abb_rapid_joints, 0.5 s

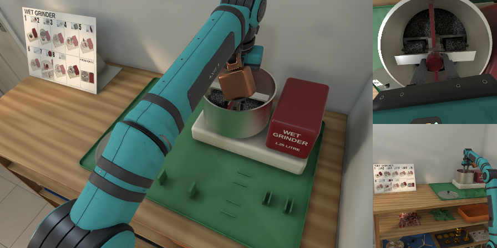R joints -10 22 59 0 99 166, 857 135 193, 0 0 -100, 40 -92 0, 36. Base. Camera 383 -163 667, 44 50 -75, 67 -74 -10
MoveAbsJ [-9.6,22.4,58.7,-0.1,98.7,166.0], vmax, fine, tool0;
g_MoveTo 35.7;
Set_base [0.0,0.0,0.0];

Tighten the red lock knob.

MoveAbsJ [-9.7,22.3,58.8,-0.1,98.4,146.6], vmax, fine, tool0;
g_MoveTo 50.7;
Set_base [0.1,0.0,0.0];
